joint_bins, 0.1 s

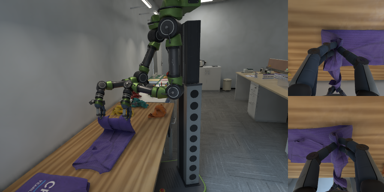R joints -22 22 69 33 -67 123, 587 39 945, 0 0 -100, -30 -95 0, 2, tips 0 -5 144, 12 13 147, -12 14 147. L joints -32 -10 109 -41 -99 -92, 385 115 946, 0 0 -100, 46 89 0, 2, tips 0 12 145, 12 -5 147, -12 -10 145. Torso joints 788. Base. Camera 354 1214 1411, -9 -96 -27, -99 11 -6

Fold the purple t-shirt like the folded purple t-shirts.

128 127 129 128 128 128 0 128 128 128 128 128 128 128 128 128 127 128 128 128 128 128 0 128 128 128 128 128 128 128 128 128 128 136 150 128
